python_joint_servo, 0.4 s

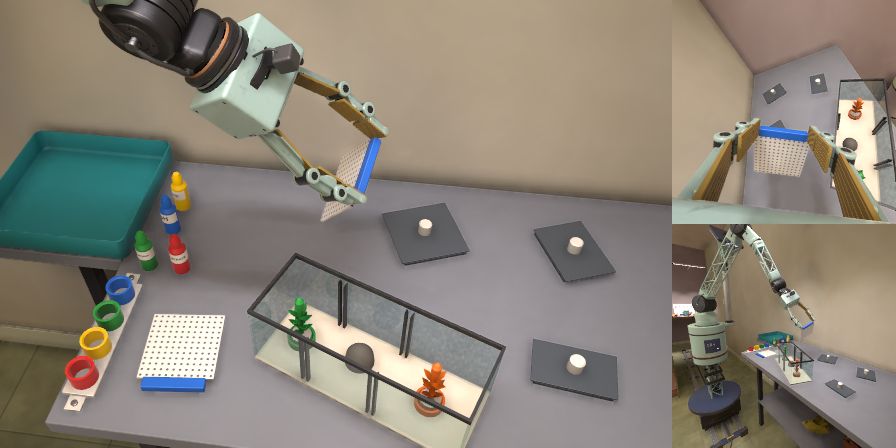R joints -38 32 118 52 -19 2, 772 465 1075, 67 19 -72, -19 -89 -41, 93. Torso joints 147. Base. Camera 830 -215 1653, -9 69 -72, 99 13 0
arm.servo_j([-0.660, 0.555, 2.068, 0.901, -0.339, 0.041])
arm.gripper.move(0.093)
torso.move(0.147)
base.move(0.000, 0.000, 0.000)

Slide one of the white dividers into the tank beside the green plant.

arm.servo_j([-0.750, 0.533, 2.149, 1.193, -0.688, -0.209])
arm.gripper.move(0.084)
